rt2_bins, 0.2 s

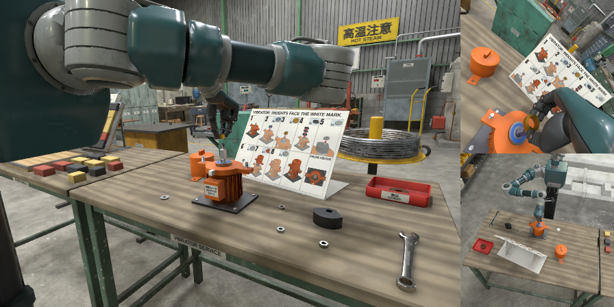R 483 -45 1069, 0 1 -100, 100 -2 0, 22, tips 15 27 124, 25 65 126, 6 62 125, -10 43 56, -22 42 51. Base. Camera -159 -489 1190, 82 53 -23, 53 -85 -4

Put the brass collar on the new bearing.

0 127 122 122 128 128 128 236 128 128 128 128 128 128 128 128 128 128 128 128 128 128 128 128 128 128
